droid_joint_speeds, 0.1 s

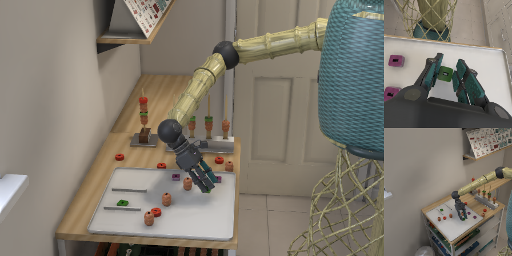R joints 74 8 77 84 114 80 -105, 543 194 73, -61 4 -79, 7 100 0, 33. Torso joints 821. Base. Camera 212 1756 1049, 22 -88 -43, -97 -24 0

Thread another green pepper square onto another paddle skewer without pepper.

[0.12, 0.43, 0.15, 0.26, 0.15, -0.13, 0.43, 0.80, 0.003, 0.000, 0.000, 0.00]
